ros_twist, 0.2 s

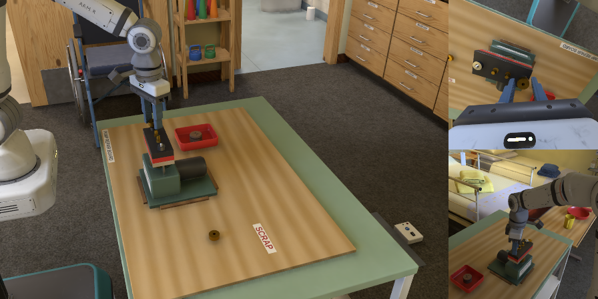R 461 -140 186, 0 0 -100, -46 89 0, 34. Base. Camera 367 -1162 746, 23 81 -54, 96 -27 0

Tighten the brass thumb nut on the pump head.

twist: {linear: {x: 0.001, y: 0.000, z: -0.002}, angular: {x: 0.04, y: 0.03, z: 1.96}}
gripper: {position: 0.034}
cmd_vel: {linear: {x: 0.000, y: 0.000}, angular: {z: 0.00}}
